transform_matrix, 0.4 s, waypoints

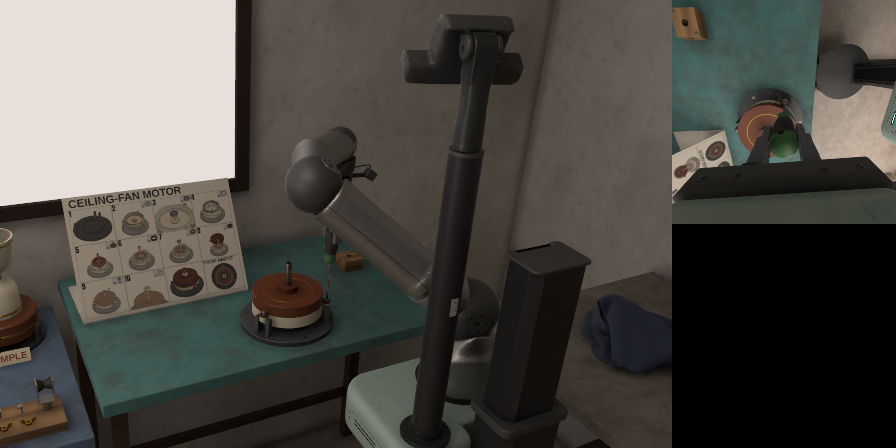R 470 63 1040, 0 2 -100, -100 -8 0, 32. Camera -844 798 1748, 79 -45 -41, -47 -88 6
matrix: 0.081 -0.997 -0.005 0.470 -0.997 -0.081 0.018 0.063 -0.018 0.003 -1.000 1.040; gripper: 0.032

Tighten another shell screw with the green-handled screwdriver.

matrix: 0.129 -0.992 -0.001 0.469 -0.992 -0.129 0.011 0.064 -0.011 0.000 -1.000 1.040; gripper: 0.000
